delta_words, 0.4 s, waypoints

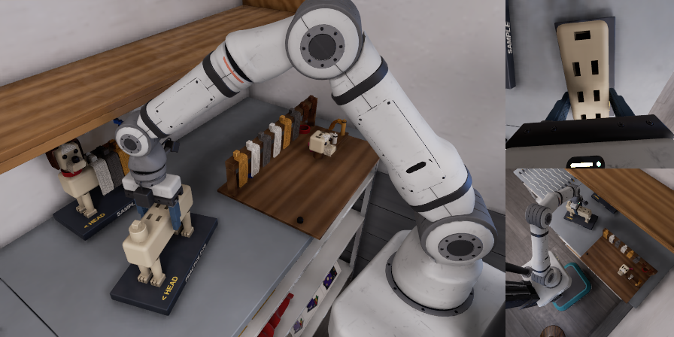R -216 567 576, 0 100 0, 95 0 -30, 66. Base. Camera 699, -1 60 80, 100 2 0

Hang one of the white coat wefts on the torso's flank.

R right 4 up 44 away 6 tipaway 0 close 34
